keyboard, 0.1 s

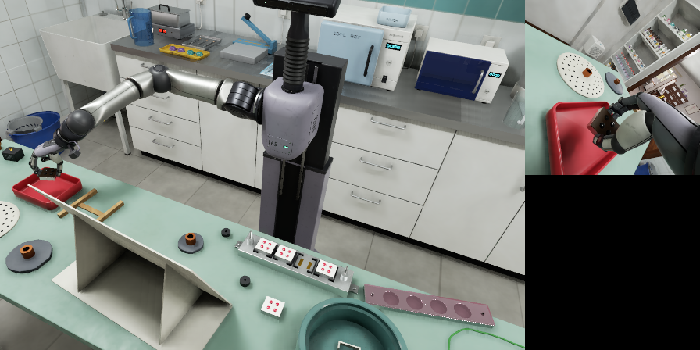R -609 676 854, -17 98 -3, -97 -18 -18, 35, tips 13 14 104, 20 61 105, 6 61 105, -8 36 47. Base. Camera 765, 3 61 79, 100 -5 0

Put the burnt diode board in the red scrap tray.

> a1 f15 l1 x14
